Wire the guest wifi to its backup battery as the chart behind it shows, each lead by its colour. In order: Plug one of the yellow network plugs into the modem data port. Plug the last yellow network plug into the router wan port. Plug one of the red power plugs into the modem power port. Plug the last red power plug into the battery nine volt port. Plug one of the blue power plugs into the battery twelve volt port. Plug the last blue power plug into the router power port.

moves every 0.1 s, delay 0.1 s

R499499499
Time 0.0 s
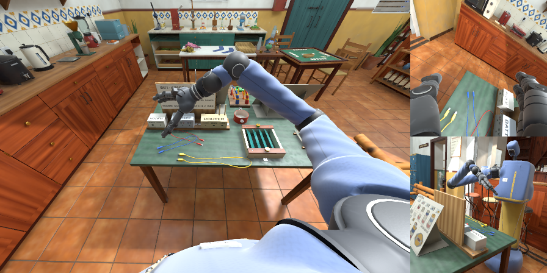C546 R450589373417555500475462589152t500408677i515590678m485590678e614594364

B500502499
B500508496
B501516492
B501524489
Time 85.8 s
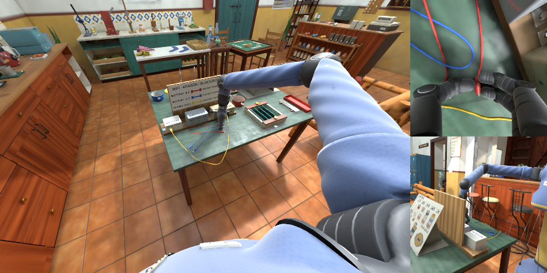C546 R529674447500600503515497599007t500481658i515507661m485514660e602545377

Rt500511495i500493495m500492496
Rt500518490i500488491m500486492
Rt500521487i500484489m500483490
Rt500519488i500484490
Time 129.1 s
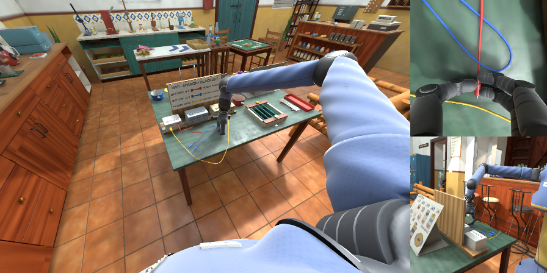C546 R528672432499600504497496600001t500485657i515508660m485512659e611542373

Rt500517490i500484490m500486492
Rm500485492
R499500499
Rt500518489i500483490m500484491
hold
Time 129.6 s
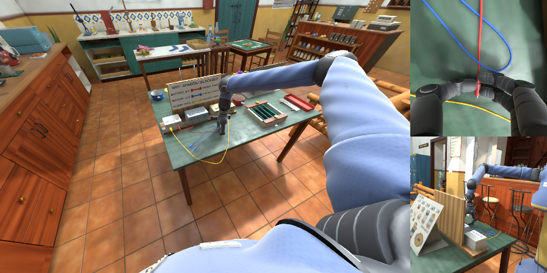C546 R528672432499600504497496600001t500486657i515507660m485511660e611542373

hold
R499496498
R499492498
R500485499t500519488i500482489m500484491
R500481499
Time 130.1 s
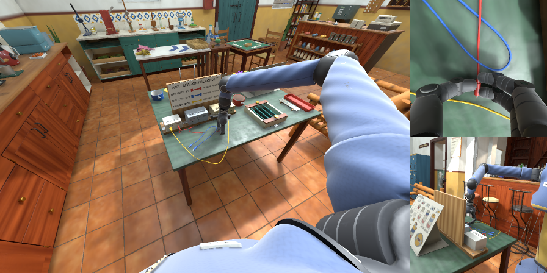C546 R528669432499600504497496600001t500486658i515507661m485511659e612541372

R499486499t500517489i500484490m500486492
R499494499t500514492i500486492m500488494
hold
hold
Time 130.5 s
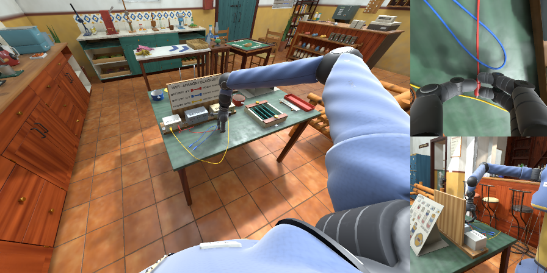C546 R528666432499600504497496600001t500485658i515507661m485511660e612540372

R498496500500495499500
R498493501500490499500t500512493i500489493m500490495e495493502
R497490503500483499500t500510495i500490495m500492496e492490503
R496487504500477499500t500507496i500492496m500494497e491489503
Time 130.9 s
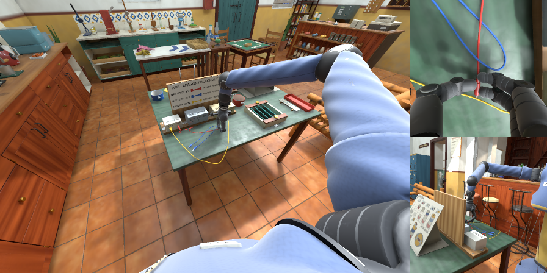C546 R527664433500600503482497598001t500485659i515507661m485511660e610537373

R494485505500474499500t500505498i500494497m500496498
R494485506500472499500t500504498i500495497m500497498
R493486506499471499500
R490489504499471499500t500505497m500496498e487490504
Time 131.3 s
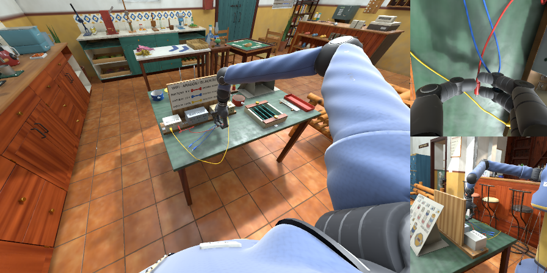C546 R525658436500600503443498582002t500485659i515507662m485511660e606532374

R487492502500471499500t500506497i500494496e484490505
R485494502500472499500m500495498e483490505
R484495502500472499500i500493496e481493506
R483496502499471500500t500507496e480494506
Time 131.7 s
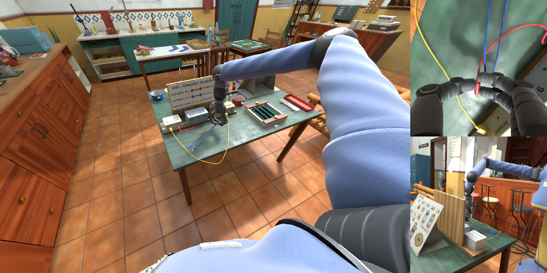C546 R519656437500600502414499550002t500485659i515507662m485511661e599527376

R484495502499471500500
R484495502500472500500t500508495i500492495m500494496
R485498502500472500500
R485500503500471500500e476495506
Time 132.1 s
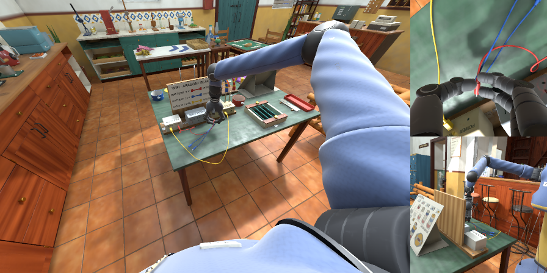C546 R512656439499600501400499509002t500485659i515507662m485511660e592524378

R484501504500471500500t500509495i500491495m500493497e476497506
R484502505500472500500e484510506
R487505507500477500500t500510494i500490494m500492496e485517507
R489508508500484500500e483511506
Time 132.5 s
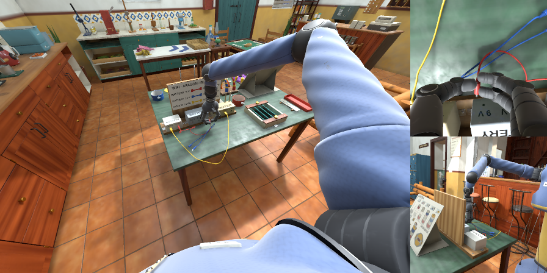C546 R506657441500600500405500468001t500485659i515507662m485511660e584525380

R492507508500491500500t500511493m500491495e484508505
R495505506t500512493i500489493
R497502502
R499500500501500500500
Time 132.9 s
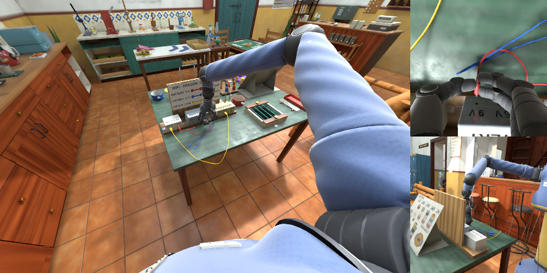C546 R503660444500600499408499460001t500485659i515507662m485511660e580527381

Rt500513492i500488492m500489494
hold
hold
Rt500515491i500487492m500488494
hold
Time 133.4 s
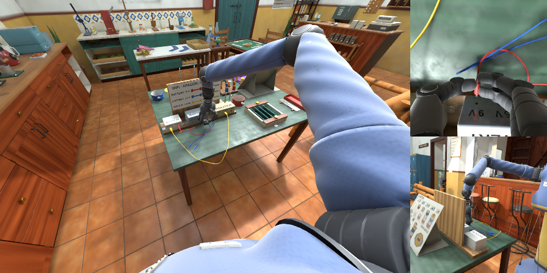C546 R503661444500600500408500460001t500485659i515507662m485511660e580527381

hold
R499499501501499500500t500516490i500485491m500487493
R497499503501498500500
R497499504502498500500t500517489i500485490m500486492
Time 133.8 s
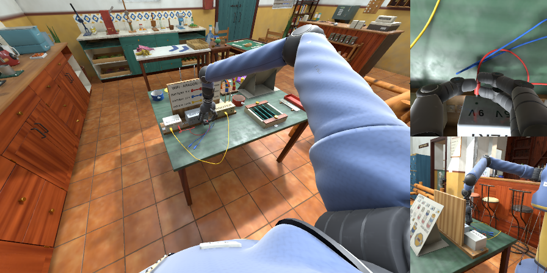C546 R503661445500600501409500459001t500485659i515507662m485511661e580527381

R497499504502498501500
Rt500518488i500484489m500485491
R499498499501499500500
R499498499
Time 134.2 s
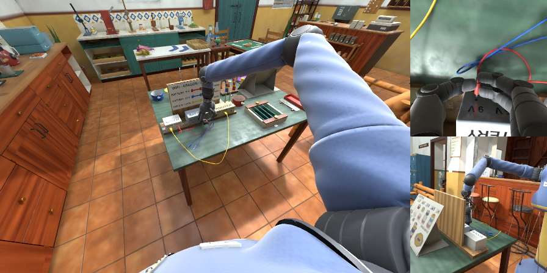C546 R502661447499600502410500457001t500485659i515506662m485511661e580527381

Rt500519487i500483488m500484490
hold
R499499500
R498499502t500520486i500482488m500483490
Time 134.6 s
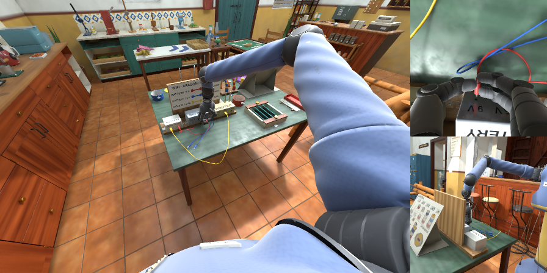C546 R502661447499600503410500457001t500485659i515506662m485511661e580527381

R497499503500501500500
R497499504t500521485i500481487m500482489
R497498504500500500500
R500498499
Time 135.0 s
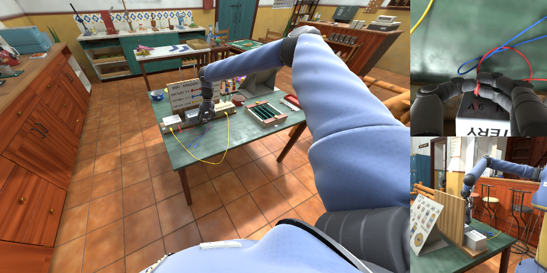C546 R502661448499600503409500458001t500485659i515506662m485511661e578528382

hold
hold
hold
hold
